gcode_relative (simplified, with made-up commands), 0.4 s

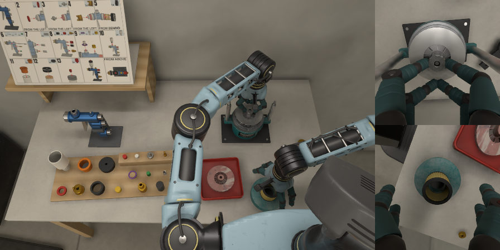R 280 -33 105, 0 -1 -100, 87 50 0, 112, tips 18 -73 127, 19 72 128, -19 72 128, -19 -72 128. L 572 21 142, 0 0 -100, 9 100 0, 20, tips 18 17 130, 19 -19 130, -19 -5 126, -19 5 126. Base. Camera -10 200 1032, 49 5 -87, 2 -100 -4

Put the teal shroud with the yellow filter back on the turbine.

T2 G91 G1 X-10.8 Y-11.5 Z-0.4 A-0.1 B0.1 C-48.9 S4.9
T2 M100 (index) 0.0 1.0 -1.5
T2 M100 (middle) 0.0 1.6 -1.0
T2 M100 (ring) 0.0 -1.6 -1.0
